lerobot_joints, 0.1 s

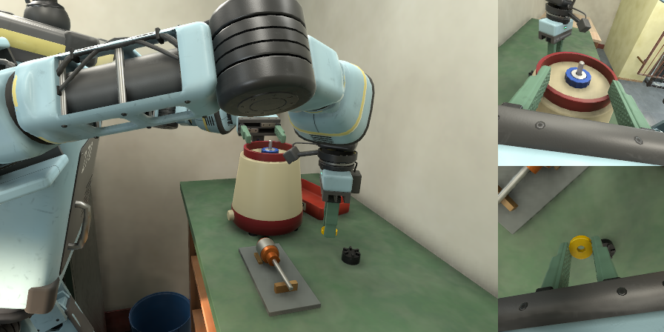R joints 123 27 -122 84 -70 70 73, 536 -176 89, 0 0 -100, 39 92 0, 28. L joints 75 46 -62 94 -35 55 -74, 483 83 205, -8 -99 -15, -100 8 0, 76. Torso joints 489. Base. Camera 221 -726 399, 25 92 -30, 97 -25 3
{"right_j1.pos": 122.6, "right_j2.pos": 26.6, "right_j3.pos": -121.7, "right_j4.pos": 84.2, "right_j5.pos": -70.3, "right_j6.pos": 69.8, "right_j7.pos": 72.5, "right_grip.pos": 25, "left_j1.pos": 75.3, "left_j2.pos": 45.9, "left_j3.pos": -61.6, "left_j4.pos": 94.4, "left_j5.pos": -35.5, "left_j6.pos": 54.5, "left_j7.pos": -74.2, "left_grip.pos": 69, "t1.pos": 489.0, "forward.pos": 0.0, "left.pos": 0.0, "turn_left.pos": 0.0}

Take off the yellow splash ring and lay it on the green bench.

{"right_j1.pos": 118.1, "right_j2.pos": 25.5, "right_j3.pos": -123.4, "right_j4.pos": 83.0, "right_j5.pos": -72.9, "right_j6.pos": 65.3, "right_j7.pos": 78.3, "right_grip.pos": 0, "left_j1.pos": 75.4, "left_j2.pos": 45.9, "left_j3.pos": -62.3, "left_j4.pos": 94.3, "left_j5.pos": -36.8, "left_j6.pos": 54.6, "left_j7.pos": -74.7, "left_grip.pos": 69, "t1.pos": 488.4, "forward.pos": 0.0, "left.pos": 0.1, "turn_left.pos": 0.0}
